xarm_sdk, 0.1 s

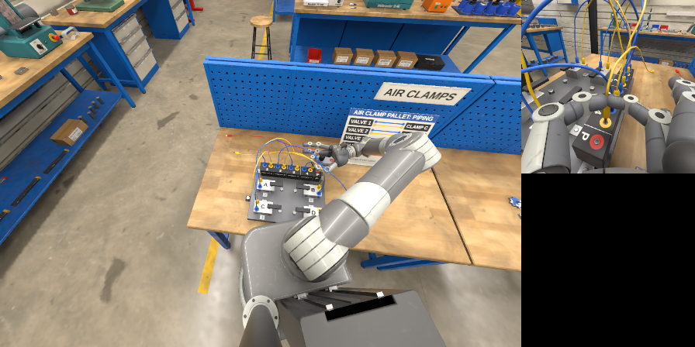R 467 -211 135, -3 98 -19, 100 3 -1, 0, tips 0 -13 159, 30 101 173, 0 6 162, -30 101 173. Base. Camera 7 144 890, 51 -10 -85, -19 -98 0
arm.set_servo_cartesian([467.3, -210.8, 135.5, -176.3, -79.1, 88.1])
arm.set_gripper_position(0)
arm.move_thumb(0.0, -13.0, 159.3)
arm.move_index(30.3, 101.2, 172.9)
arm.move_middle(0.0, 6.4, 162.3)
arm.move_ring(-30.3, 101.4, 172.8)
base.move(0.0, 0.0, 0.0)

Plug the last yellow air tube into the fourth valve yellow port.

arm.set_servo_cartesian([466.9, -209.0, 129.5, -176.1, -78.0, 88.0])
arm.set_gripper_position(1)
arm.move_thumb(0.0, -0.5, 151.3)
arm.move_index(30.3, 98.7, 174.5)
arm.move_middle(0.0, -14.1, 148.3)
arm.move_ring(-30.3, 98.8, 174.8)
